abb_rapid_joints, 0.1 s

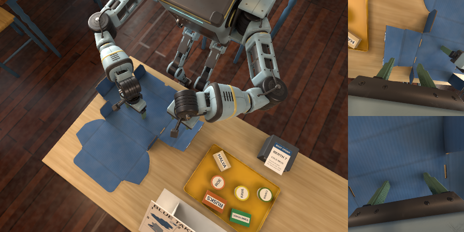R joints 115 9 -91 73 77 -84 68, 596 -17 16, 14 -1 -99, -6 -100 0, 91. L joints 121 40 -75 90 93 -101 47, 562 221 157, 0 -8 -100, -6 -100 8, 60. Torso joints 345. Base. Camera 776 349 946, -26 -20 -94, -54 84 -2
T_ROB_R: MoveAbsJ [115.5,9.5,-90.6,73.4,77.3,-83.8,68.5], vmax, fine, tool0;
T_ROB_R: g_MoveTo 90.6;
T_ROB_L: MoveAbsJ [121.5,40.4,-75.1,90.2,92.9,-101.3,47.0], vmax, fine, tool0;
T_ROB_L: g_MoveTo 60.0;
Set_torso [344.5];
Set_base [0.0,0.0,0.0];

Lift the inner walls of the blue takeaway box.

T_ROB_R: MoveAbsJ [114.9,9.6,-90.7,73.3,77.3,-83.1,68.3], vmax, fine, tool0;
T_ROB_R: g_MoveTo 90.2;
T_ROB_L: MoveAbsJ [119.5,45.6,-74.5,90.1,91.8,-100.8,42.0], vmax, fine, tool0;
Set_base [0.0,-0.1,0.0];
